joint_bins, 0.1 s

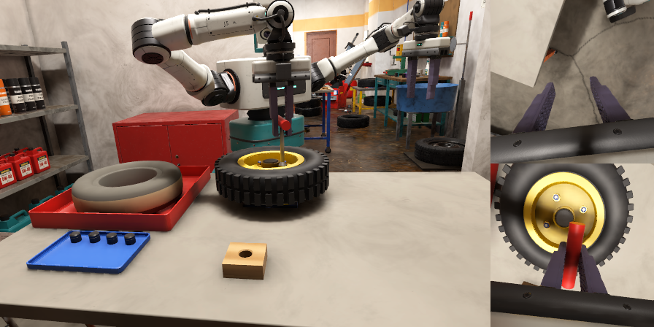R joints 132 53 -112 109 117 -95 84, 399 -254 1041, 0 0 -100, 52 85 0, 21. L joints 127 47 -107 88 -65 102 -64, 468 283 1078, 0 0 -100, -97 25 0, 62. Torso joints 312. Base. Camera 970 -781 1197, -78 56 -29, 60 80 -6

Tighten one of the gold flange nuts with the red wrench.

130 128 127 130 127 129 145 0 128 128 128 128 128 128 128 123 128 128 128 128
